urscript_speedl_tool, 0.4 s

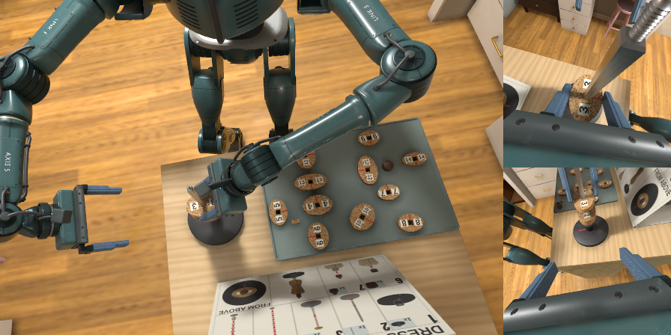R -355 715 147, 68 71 18, 25 0 -97, 110. L -172 734 179, -66 73 -15, -22 0 98, 56. Base. Camera 900, -8 94 33, 100 9 0

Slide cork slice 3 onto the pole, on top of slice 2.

speedl(in_tool([0.000, 0.000, 0.000, 0.00, 0.00, 0.00]), a=5) # right
rq_move(0) # right
speedl(in_tool([-0.042, 0.001, 0.046, 0.00, 0.00, 0.00]), a=5) # left
rq_move(139) # left
set_base([0.000, 0.000, 0.000])
